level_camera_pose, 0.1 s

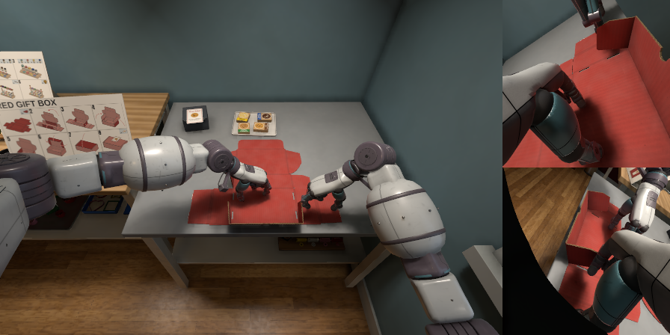R 238 681 436, 8 100 -1, -99 9 13, 43, tips 21 14 151, 22 101 150, 8 54 93. L 10 724 514, 0 100 1, -96 1 -26, 46, tips 22 -12 153, 22 -102 155, 9 -54 91. Base. Head 0 48. Camera 747, 0 74 67, 100 0 0
R560670359508600499401509513043t500500500i500500500m500500500 L502681378500600501404501474046t500500500i500500500m500500500 B500500500 E500500

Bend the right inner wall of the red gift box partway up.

R563672366501600500400502507031t503510483i503492485 L502684378500600501404500474046t500499500i499499499
